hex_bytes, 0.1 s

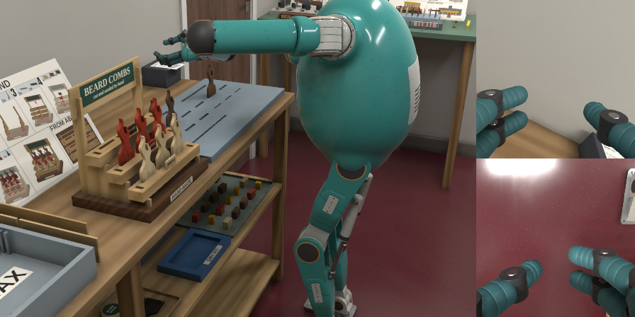R 470 1094 2164, -1 100 2, -38 2 -92, 21, tips 0 -20 146, 12 18 146, -12 18 146. L -249 504 1902, -89 11 45, 34 -50 80, 46, tips 0 32 145, 12 -31 147, -12 -31 147. Base. Camera 1586, 0 43 90, 100 1 0

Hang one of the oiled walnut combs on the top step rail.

800800800800800800D4E8008008008008008008008008007E87F1815800800800A3B800800800800800800800800800800800800
